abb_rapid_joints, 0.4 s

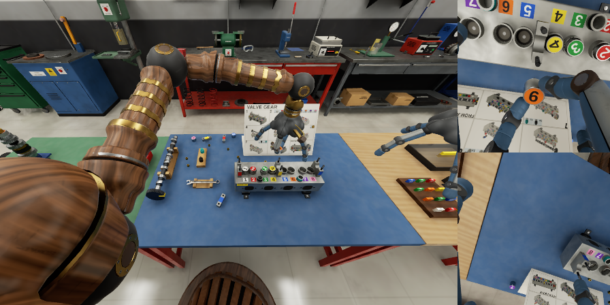R joints 69 102 -80 98 103 -98 -59, 652 -456 302, 0 0 -100, 0 100 0, 195, tips 0 -110 179, 146 0 157, 0 109 179, -146 0 157. L joints 21 107 -99 96 106 -80 57, 667 -17 199, 0 1 -100, -97 26 0, 25, tips 0 23 178, 116 0 177, 0 -22 178, -116 0 176. Torso joints 267. Base. Head 20 46. Camera 113 25 692, 65 24 -72, 35 -94 0
T_ROB_R: MoveAbsJ [68.5,101.6,-79.9,98.1,102.9,-98.1,-58.5], vmax, fine, tool0;
T_ROB_R: g_MoveTo 195.4;
T_ROB_R: Set_thumb [0.0,-109.7,178.9];
T_ROB_R: Set_index [145.9,0.0,157.2];
T_ROB_R: Set_middle [0.0,109.4,179.0];
T_ROB_R: Set_ring [-145.9,0.0,157.2];
T_ROB_L: MoveAbsJ [21.0,107.3,-99.5,95.7,106.0,-79.6,57.0], vmax, fine, tool0;
T_ROB_L: g_MoveTo 25.5;
T_ROB_L: Set_thumb [0.0,22.7,178.3];
T_ROB_L: Set_index [115.9,0.0,176.7];
T_ROB_L: Set_middle [0.3,-22.4,178.4];
T_ROB_L: Set_ring [-116.3,0.2,176.4];
Set_torso [266.6];
Set_base [0.0,0.0,0.0];
Set_head [20.2,45.8];

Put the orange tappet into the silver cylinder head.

T_ROB_R: MoveAbsJ [68.4,101.6,-79.9,98.1,102.9,-98.1,-58.4], vmax, fine, tool0;
T_ROB_R: Set_thumb [0.0,-109.6,178.9];
T_ROB_R: Set_index [146.1,0.0,157.0];
T_ROB_R: Set_ring [-146.1,0.0,157.0];
T_ROB_L: MoveAbsJ [13.3,105.0,-101.3,94.7,104.4,-77.9,63.0], vmax, fine, tool0;
T_ROB_L: g_MoveTo 10.6;
T_ROB_L: Set_thumb [0.0,17.0,175.6];
T_ROB_L: Set_index [115.4,0.0,176.9];
T_ROB_L: Set_middle [0.1,-15.2,175.0];
T_ROB_L: Set_ring [-115.9,0.2,176.6];
Set_base [0.0,-0.1,0.0];
